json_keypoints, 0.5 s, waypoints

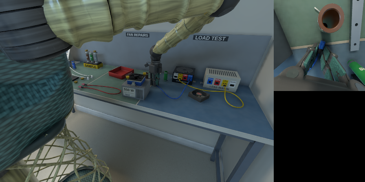R 746 -110 870, -1 0 -100, 98 -18 -1, 21. Base. Camera -29 -564 1318, 67 54 -50, 62 -78 -2
{"arm": {"points": [747.1, -109.3, 990.4, 726.2, -105.9, 870.6, 766.2, -113.4, 870.3]}, "base": [0.0, 0.0, 0.000]}

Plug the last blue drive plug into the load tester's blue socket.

{"arm": {"points": [746.9, -109.3, 990.8, 730.8, -106.8, 870.9, 761.3, -112.4, 870.7]}, "base": [0.1, 0.0, 0.000]}
